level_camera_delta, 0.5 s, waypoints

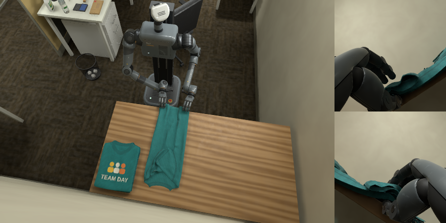R -34 1544 750, -4 47 -88, -2 -88 -47, 13, tips 18 35 120, 25 61 123, 6 68 123, -14 68 121. L 149 1545 721, -28 46 -84, 14 89 44, 33, tips 17 -23 123, 26 -72 125, 6 -74 124, -15 -71 121. Base. Camera 1557, 0 91 41, 100 0 0

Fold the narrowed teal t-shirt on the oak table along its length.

R501494503500500500504t499494502i500501501m500497501r500493500 L501493505500500500501t499502500i500500501m500502500r500499500 B500500500
